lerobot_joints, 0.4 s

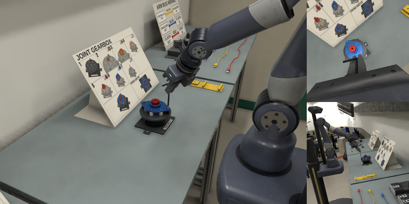R joints 2 -1 123 -23 30 40, 399 -55 161, 47 -21 -85, -41 -91 0, 5. Torso joints 489. Base. Camera 114 700 584, 36 -78 -51, -91 -42 0
{"j1.pos": 1.9, "j2.pos": -0.5, "j3.pos": 123.1, "j4.pos": -23.1, "j5.pos": 30.2, "j6.pos": 39.8, "grip.pos": 4, "t1.pos": 489.1, "forward.pos": 0.0, "left.pos": 0.0, "turn_left.pos": 0.0}

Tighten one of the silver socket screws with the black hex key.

{"j1.pos": 2.1, "j2.pos": 0.8, "j3.pos": 124.1, "j4.pos": -24.6, "j5.pos": 28.0, "j6.pos": 41.4, "grip.pos": 0, "t1.pos": 489.1, "forward.pos": 0.0, "left.pos": 0.0, "turn_left.pos": 0.0}
